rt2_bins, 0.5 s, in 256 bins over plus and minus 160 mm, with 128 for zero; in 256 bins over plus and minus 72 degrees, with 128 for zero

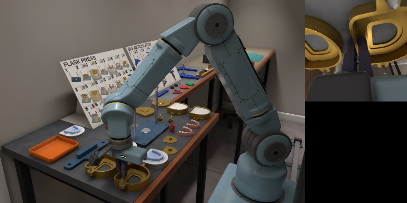R 408 277 20, 0 0 -100, -100 -5 0, 4. Camera 4 786 483, 47 -81 -35, -86 -51 0

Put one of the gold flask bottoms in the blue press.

0 129 127 140 128 128 128 255
